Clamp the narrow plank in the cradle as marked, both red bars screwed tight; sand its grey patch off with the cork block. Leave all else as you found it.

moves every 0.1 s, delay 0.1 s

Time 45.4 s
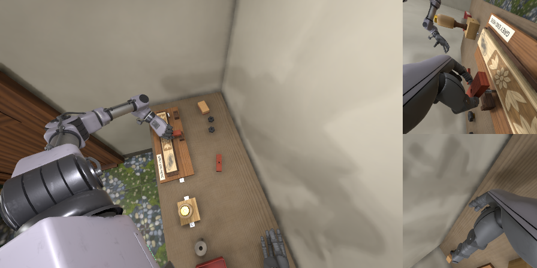C563 R568661233493509599547588496096t515488623i526605624m505606625r484606622l460602603e489643143 L459694348562577516460514591014t515474624i522435625m505455562r488457556l472460550e391612307 E550563

L500506500
L500506500
L500505500
L500506500
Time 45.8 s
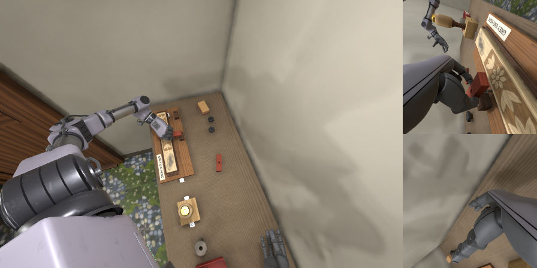C563 R568661233493509599547588496096t515488623i526605624m505606625r484606622l460602603e489643143 L459696348562577516460514591014t515474624i522435625m505455563r488457556l472459551e393614306 E550563

L500506500
L500505500
L500505500
L500506500
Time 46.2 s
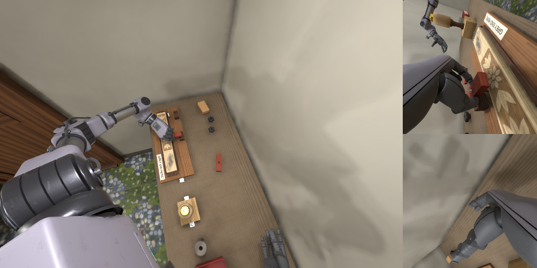C563 R568661233493508599547588496096t515488623i526605624m505606625r484606622l460602603e489643143 L459699348562577516460514591014t515474624i522435625m505455563r488457556l472459551e394617306 E550563

L500506500
L500505500
L500505501
L500506500
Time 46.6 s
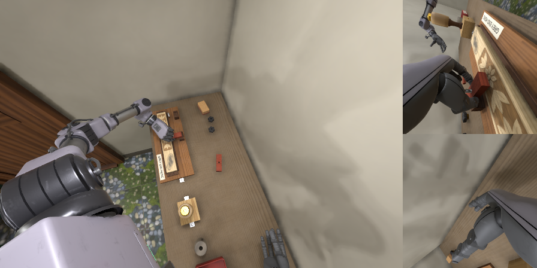C563 R568661233493508599547588496096t515488623i526605624m505606625r484606622l460602603e489643143 L459701348562577516460514591014t515474624i522435625m505455563r488457556l472459551e396619305 E550563

L500505500
L500504500
L500500500t503481495i499519493
Li498520493
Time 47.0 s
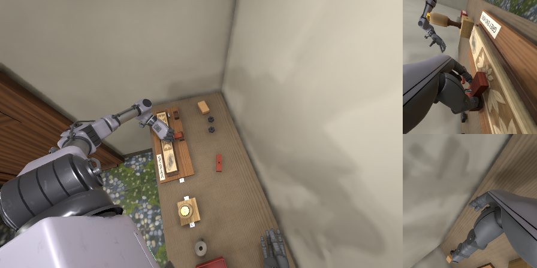C563 R568661233493508599547588496096t515488623i526605624m505606625r484606622l460602603e489643143 L459703348562577516460514591014t514474624i522435625m505455563r488457556l472459551e398620305 E550563

hold
hold
Lt503480494
hold
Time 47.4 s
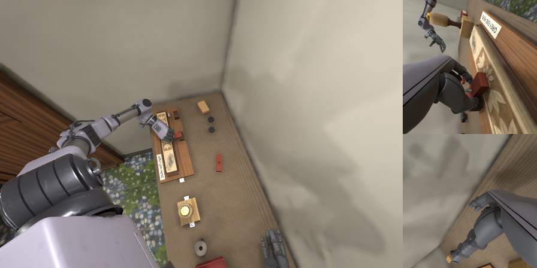C563 R568661233493508599547588496096t515488623i526605624m505606625r484606622l460602603e489643143 L459702348562577516460514591014t514474624i522436625m505455563r488457556l472459551e397620305 E550563

Lt502487497i499513496
Lt501497499i500503499
Lt500501500i500499500
hold
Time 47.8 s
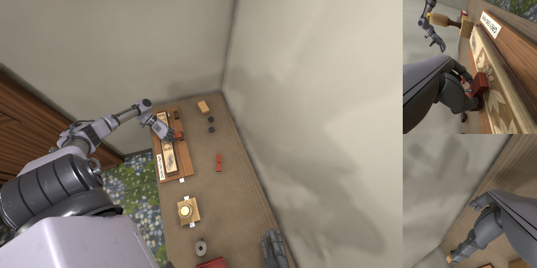C563 R568661233493508599547588496096t515488623i526605624m505606625r484606622l460602603e489643143 L459702348562577516460514591015t514475624i522435625m505455563r488457556l472459551e397620305 E550563

Lt500501500
L500500500i500499500
Lt500504500i500497500
Lt501507500i501492500m500501504r500502504l500501503
Lt501505500i500494500m500502507r500501505l501502505
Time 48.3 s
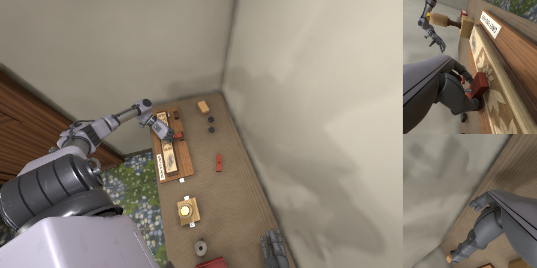C563 R568661233493508599547588496096t515488623i526605624m505606625r484606622l460602603e489643143 L459702348562577516460514591020t513478624i522432625m505455563r488457556l472460551e397620305 E550563

Lt501502500m500502507r500501505l501502506
L500498500m500500506r500501505l500502505
L500494500t501499501m500500505r500501505
L500488500r500501504l500500502
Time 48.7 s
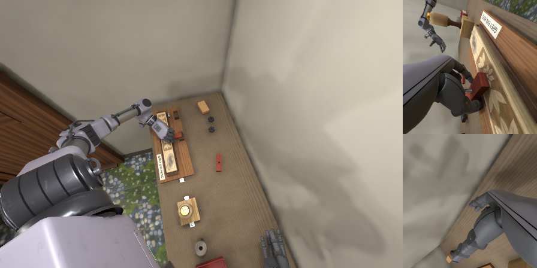C563 R568661233493508599547588496096t515488623i526605624m505606625r484606622l460602603e489643143 L459702348562577516460514591025t514481624i523427625m505456572r489459563l473462558e397620305 E550563

L500478500l500500501
L502471500500499501500t500503500i500497500
L506471497499497502500t500506500i501494500
L512477494498495504500
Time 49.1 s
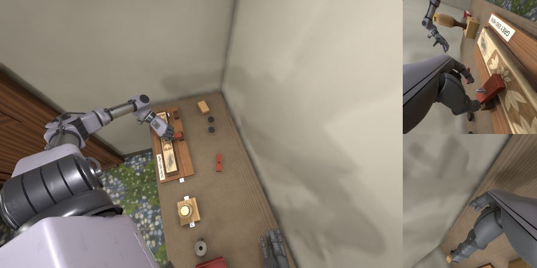C563 R568661233493508599547588496096t515488623i526605624m505606625r484606622l460602603e489643143 L460693348561578517459513590026t515482625i523425626m505457574r489460566l473462559e391612307 E550563

L517487491497492507500
L520495490496490508500
L520499489496490508500
L520501490496490508500
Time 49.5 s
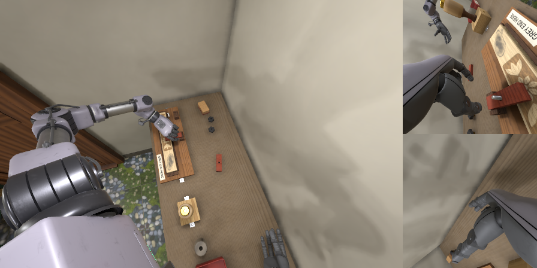C563 R568661233493508599547588496096t515488623i526605624m505606625r484606622l460602603e489643143 L467688345551584519447513584033t515486625i523421625m505457574r489460566l473462559e387604309 E550563

L520502490496490508500
L520502490496490507500
L519502491496490507500
L519502492495490507500
